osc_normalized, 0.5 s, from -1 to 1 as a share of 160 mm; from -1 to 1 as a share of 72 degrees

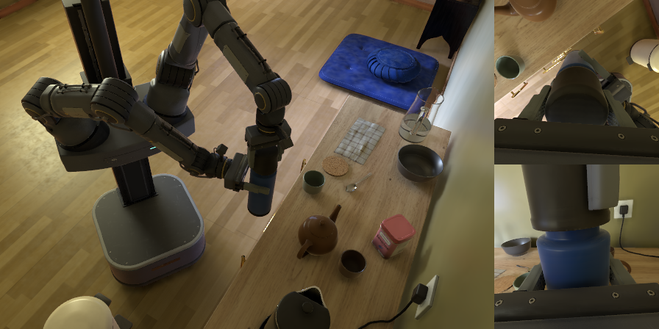R 543 298 181, 71 71 0, 71 -71 0, 72. L 530 285 264, 0 0 -100, -12 -99 0, 72. Camera 1129 -126 1062, -57 34 -75, 46 89 5

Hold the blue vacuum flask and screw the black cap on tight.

[-0.002, 0.005, 0.000, -0.003, 0.003, 0.010, -0.12, 0.000, -0.003, -0.036, 0.001, 0.004, -0.320, -0.13]
